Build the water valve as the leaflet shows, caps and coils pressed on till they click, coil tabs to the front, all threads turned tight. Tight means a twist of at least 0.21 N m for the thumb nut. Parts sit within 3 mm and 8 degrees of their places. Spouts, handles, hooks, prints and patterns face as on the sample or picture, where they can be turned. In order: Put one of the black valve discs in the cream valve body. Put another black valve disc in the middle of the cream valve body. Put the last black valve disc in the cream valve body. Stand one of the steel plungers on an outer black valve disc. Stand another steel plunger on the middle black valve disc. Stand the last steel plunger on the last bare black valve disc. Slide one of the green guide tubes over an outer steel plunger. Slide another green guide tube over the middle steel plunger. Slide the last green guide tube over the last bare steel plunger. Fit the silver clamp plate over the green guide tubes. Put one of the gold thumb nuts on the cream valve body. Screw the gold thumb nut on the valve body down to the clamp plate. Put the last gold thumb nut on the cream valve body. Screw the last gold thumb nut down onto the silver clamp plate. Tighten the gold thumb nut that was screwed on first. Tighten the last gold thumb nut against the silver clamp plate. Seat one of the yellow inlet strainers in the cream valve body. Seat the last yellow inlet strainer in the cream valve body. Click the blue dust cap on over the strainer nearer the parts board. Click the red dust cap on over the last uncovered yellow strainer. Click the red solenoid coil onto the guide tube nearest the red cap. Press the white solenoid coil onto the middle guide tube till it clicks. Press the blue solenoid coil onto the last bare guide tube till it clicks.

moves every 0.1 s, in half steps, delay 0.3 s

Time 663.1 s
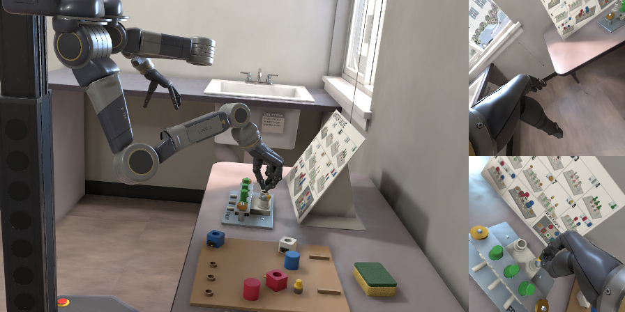C517 R531621573500600500596500526000t516542622i523550625m506549623r490543556l478541551e448594518 L436593698500600500401500489096t515512623i521394624m504394625r487393622l472396602e472537662

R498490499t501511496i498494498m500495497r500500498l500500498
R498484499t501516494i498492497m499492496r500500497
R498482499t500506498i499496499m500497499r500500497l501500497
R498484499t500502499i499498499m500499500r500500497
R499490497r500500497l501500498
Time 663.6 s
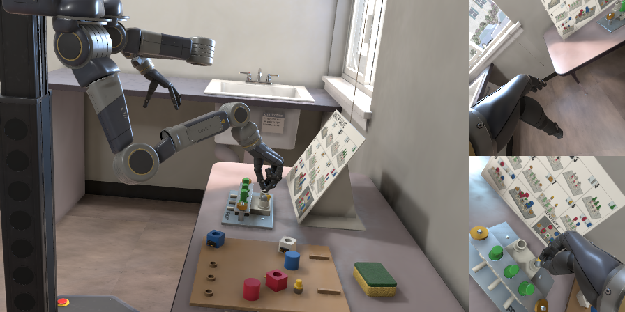C517 R531620573500600500596500526000t515542624i524550625m506550625r490540565l479539559e448594518 L436593699500600500401500489096t515512623i521394624m504394625r487393622l472396602e472537662

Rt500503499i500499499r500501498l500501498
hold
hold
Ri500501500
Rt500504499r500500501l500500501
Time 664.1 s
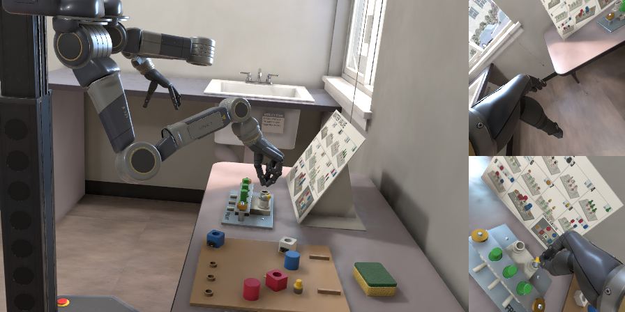C517 R531618573500600500596500526000t515540624i523548625m506549625r490541560l479540555e449593518 L436593699500600500401500489096t515512623i521394624m504394625r487393622l472396602e472537662

Ri500502500
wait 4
Ri501504501
Rt500500499i502509502m500499499
Rt499485502i503523504m499491488r500500501
Rt499471503i500540503m498488471r500500502l500499501
Rt498458500i493549497m500494457r500499503l500500502
Rt501465497i492536495m501503465r500499503l500500502
Rt502476496i494520495l500500502
Rt501488497i496510497r500500502
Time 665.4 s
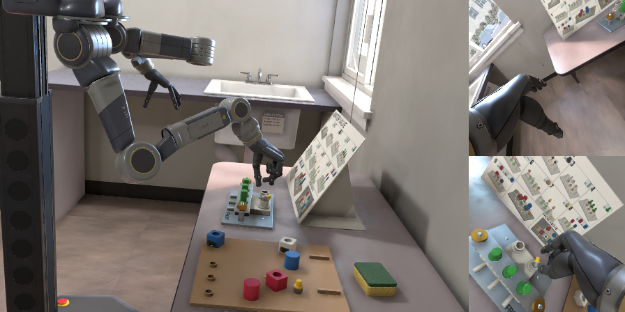C517 R531618573500600500596500526023t514520627i524577630m505537602r490541563l478540556e449593518 L436593699500600500401500489096t515512623i521394624m504394625r487393622l472396602e472537662

Rm500502498l501499502
Rt500498499m500501499
hold
hold
R501498498498506499500t500511502i500494501
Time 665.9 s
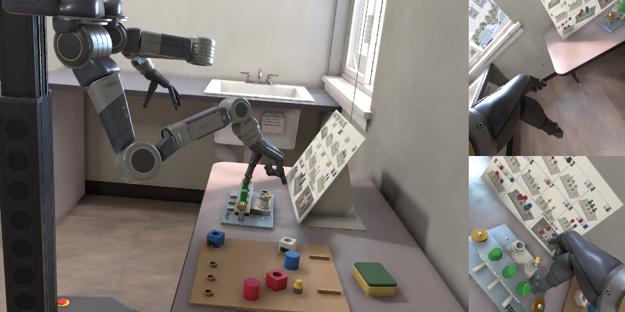C517 R531618573500600500596500526070t515488623i515604624m506543575r491540566l479539560e449593518 L436593699500600500401500489096t515512623i521394624m504394625r487393622l472396602e472537662

R501500498497514501500t500518502i500488501
R502502501495522502500t500516501i500488500
R501502503493530502500t500511500i500493499
R501502503492534504500t500512500i500491500
R502502501492534504500t500514500i500488500
R502504501490534503500t500513500i500489500
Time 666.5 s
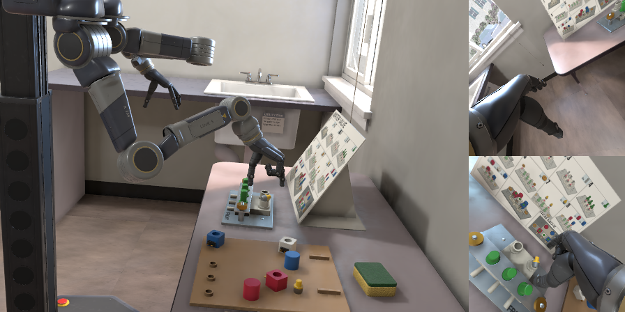C517 R531618573499600498599501517049t515504625i515591626m506543575r491540566l479539560e451593520 L436593698500600500401500489096t515512623i521394624m504394625r487393622l472396602e472537662

R502504501490536503500t500510500i500489500
R504502501492536504500t500508500i500488500
R502502501492536504500t500499500i500497500
R502504501492536504500t501507498i501490498m500500498r500501498l500500498
R502504501492534504500t500501499i500497499m500500499r499500500l499500500
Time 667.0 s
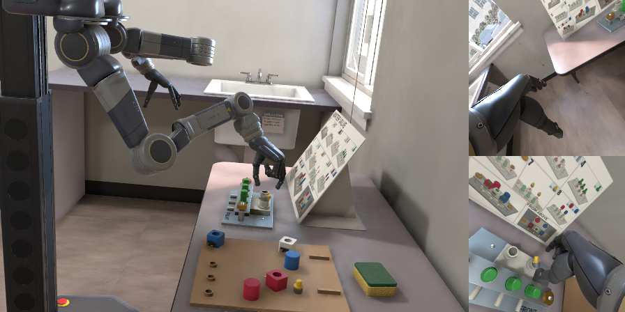C517 R532619574494599491598504483024t515521625i515577626m506543575r491540566l479539560e458590527 L436593699500600500401500489096t515512623i521394624m504394625r487393622l472396602e472537662

R502502501490534503500t501508498i501491498m500500499r500500499l500500499
R502502501490536503500t499500501i499500501m500500501r500500501l500500501
R504504501492536504500t500501500i500498500e528466538
R504504500492536505500t501508498i501492498m500500498r500501498l500501498
R503502499492534505500t500499500i500501500m500500501r499500500l501500500
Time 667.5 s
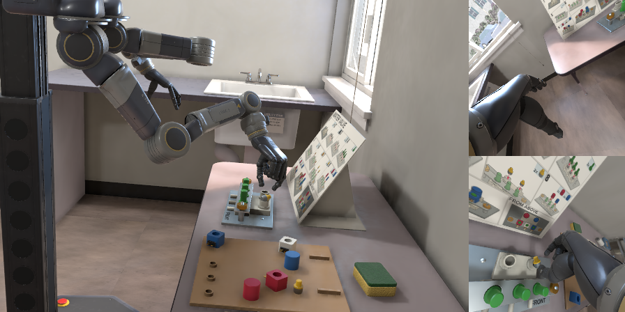C517 R533620574487598486587505451012t515528623i516566624m506543573r490540565l478539559e465584536 L436593699500600500401500489096t515512623i521394624m504394625r487393622l472396602e472537662

R502502501492534504500i499504501r500500501l500500501
R503502499493534502500t499495502
R503502499493530502500
R501502498495522502500
R499500497496516500500
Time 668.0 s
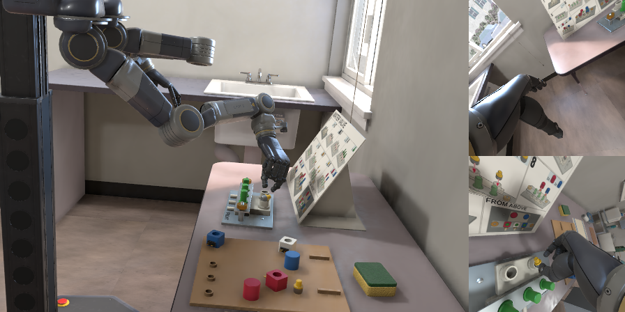C517 R534621574477596485565503424009t515529623i516564625m506543574r490540566l479539559e471575548 L436593699500600500401500489096t515512623i521394624m504394625r487393622l472396602e472537662

R499500497
R499500497500502500500
hold
hold
hold
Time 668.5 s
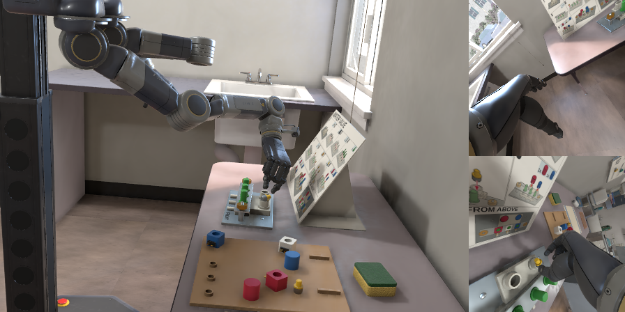C517 R535622574473595484549499413012t515527625i515566625m506543575r490540566l478539560e474567556 L436593699500600500401500489096t515512623i521394624m504394625r487393622l472396602e472537662

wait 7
R498510499499502502500
R500522500499506504500
R498524499
R497522497
hold
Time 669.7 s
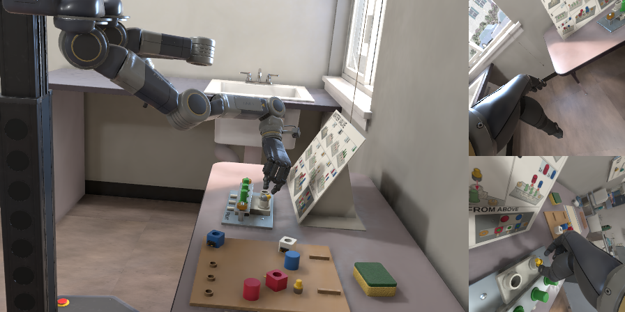C517 R535623575472595485548500412012t515527625i515566625m506543575r490540566l478539560e474566558 L436593699500600500401500489096t515512623i521394624m504394625r487393622l472396602e472537662

R497502497
hold
Rt500505500i500497500
Rt500506500i500496500
Rt500506500i500496500
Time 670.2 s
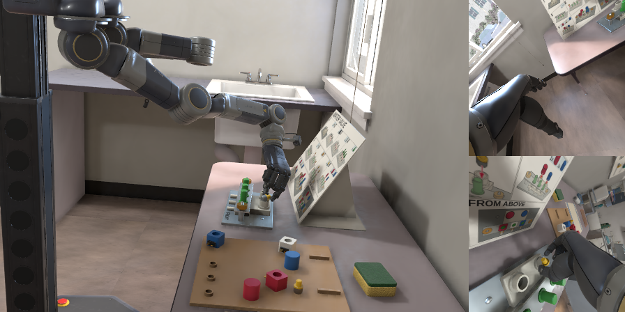C517 R535628575471594485546500411012t515527625i515566625m506543575r490540566l478539560e474564561 L436593699500600500401500489096t515512623i521394624m504394625r487393622l472396602e472537662

Rt500505500i500496500
Rt500505500i501496500
Rt500505500i501495500
Rt500501500i500499500
Rt500505498i500495498m500500499r500500499l501500499
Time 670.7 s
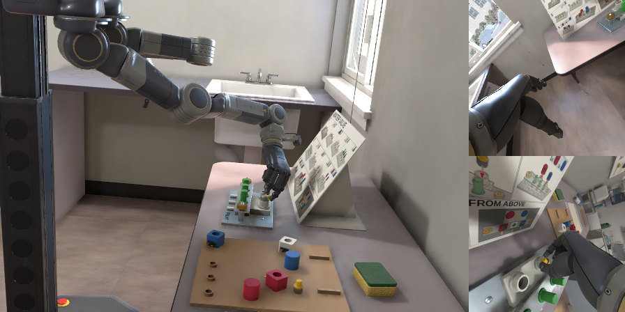C517 R535628575471595485546500411002t515535625i515561625m506543575r490540566l478539560e474564561 L436593699500600500401500489096t515512623i521394624m504394625r487393622l472396602e472537662

Rt501510496i501491496m500500497r500500497l501500497
Rt501514495i502488496
Rm500500497r500500497l501500497
Rt501512496m500500497r500500497l500500498
Rm500500497l500500498
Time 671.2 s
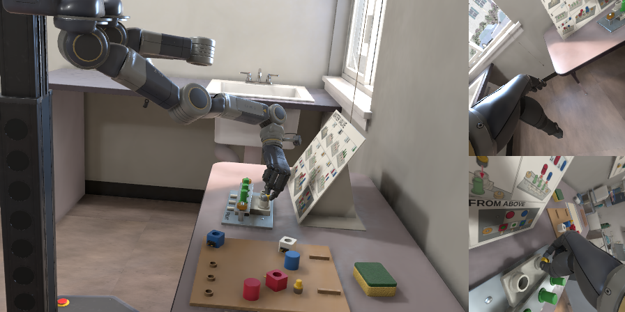C517 R535628575471595485546500411000t515537624i516559625m506543573r490540564l479539558e474564561 L436593699500600500401500489096t515512623i521394624m504394625r487393622l472396602e472537662

Rm500500497r500500497l500500498
hold
Rm500500497r500500497l500501498
R497498497506498496500
R496494494511494493500m500500497r499501498l500501498
R495492492517488489500
R492490493523486485500m500501497r500501499
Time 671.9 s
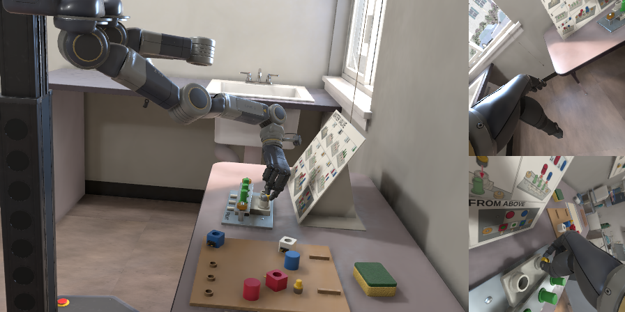C517 R535628575471595485546500411000t515537624i516559625m507544567r491540559l479540554e474564561 L436593699500600500401500489096t515512623i521394624m504394625r487393622l472396602e472537662

R490490492528484483500t502512496r500501499l500501499
R492490493528484483500
R492492493526484482500
R494492493526484482500r500501499
R494494493528484483500
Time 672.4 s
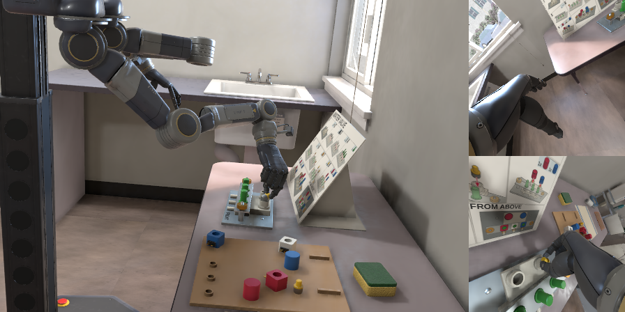C517 R534626574483599500556509418000t515537624i516559625m507545563r490541557l478541552e468579545 L436593699500600500401500489096t515512623i521394624m504394625r487393622l472396602e472537662

R494494493528484483500
R493496491528484483500
R493496491526484482500e447532465
R494498493526484482500
R494498493528482483500
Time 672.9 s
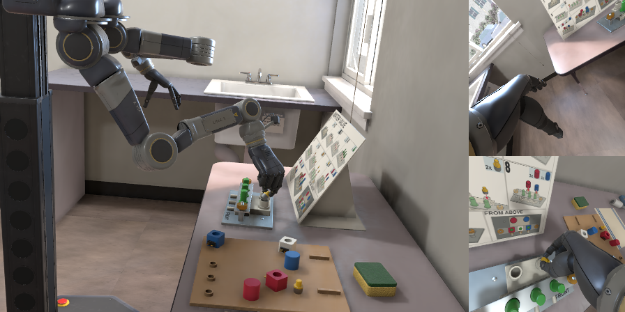C517 R533625574498597523570518431000t515537624i516559625m507545563r490542556l478542551e455591532 L436593699500600500401500489096t515512623i521394624m504394625r487393622l472396602e472537662

R495498492528484483500
R494500493527484480500
R494502493527484480500
R495502492528484483500
R496502494528484483500
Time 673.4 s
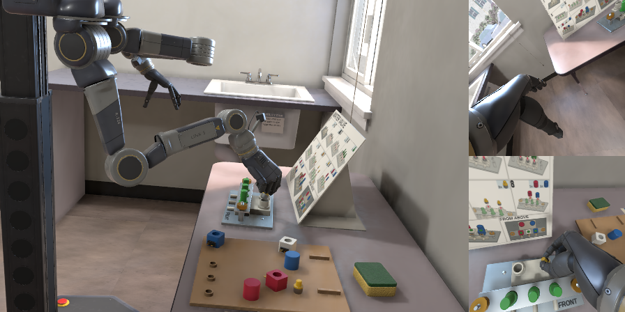C517 R532624573508587548583520449000t515537624i516559625m507545563r490542556l478542551e439599526 L436593699500600500401500489096t515512623i521394624m504394625r487393622l472396602e472537662

R496502494528484483500
R496502494528484483500
R496502494526484482500
R496504494526484482500
R496504494526484482500
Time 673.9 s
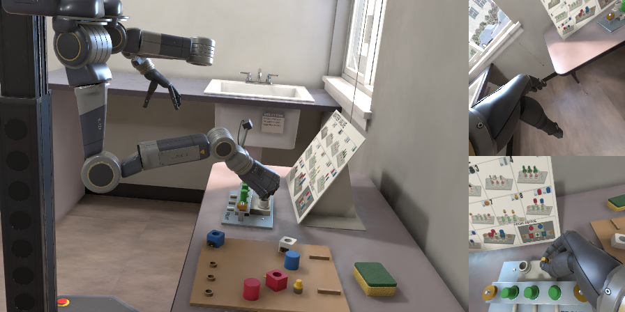C517 R531624572513570570593516467000t515537624i516559625m507545563r490542556l478542551e425603526 L436593698500600500401500489096t515512623i521394624m504394625r487393622l472396602e472537662

R498504495525484484500
R498502495523486485500
R498500495518490487500
R496500499512492492500
R498498499506496496500
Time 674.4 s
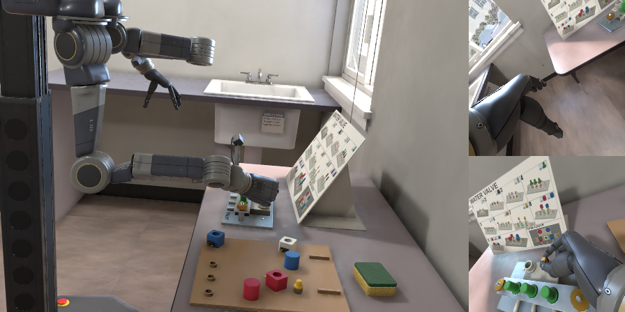C517 R531624571511549587599506485000t515537624i516559625m507545563r490542556l478542551e421603526 L436593698500600500401500489096t515512623i521394624m504394625r487393622l472396602e472537662

hold
hold
hold
hold
R498500499
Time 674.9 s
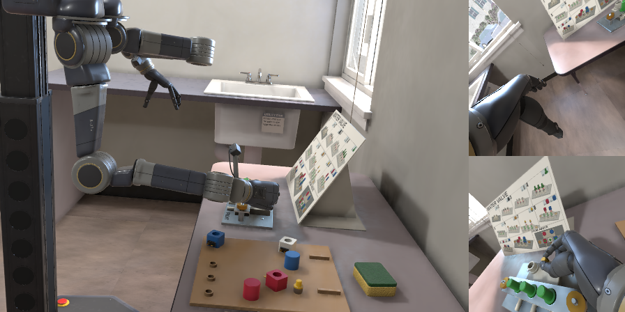C517 R531624571509539591600500490000t515537624i516559625m507545563r490542556l478542551e422603525 L436593698500600500401500489096t515512623i521394624m504394625r487393622l472396602e472537662

R497502497
R498502495
R498504495
R499506497
R498506499
R498504499
R497504501
